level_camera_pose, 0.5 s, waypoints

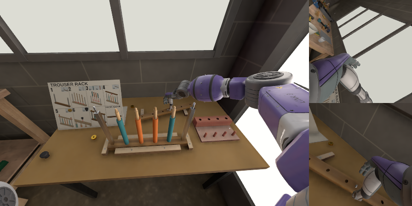R 92 483 541, -8 100 -3, -34 1 94, 58, tips 15 11 125, 21 84 125, 4 83 126, -13 84 122. L -407 -30 243, 24 -9 97, 97 0 -24, 96, tips 15 12 123, 21 -106 124, 4 -106 125, -13 -107 122. Base. Head -27 40. Camera 559, 0 65 76, 100 0 0
R523621385492600497466501594058t500500500i500500500m500500500r500500500 L398493311524491597597500476096t500500500i500500500m500500500r500500500 B500500500 E500500

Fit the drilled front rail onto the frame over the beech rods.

R523624385492600497466500594058
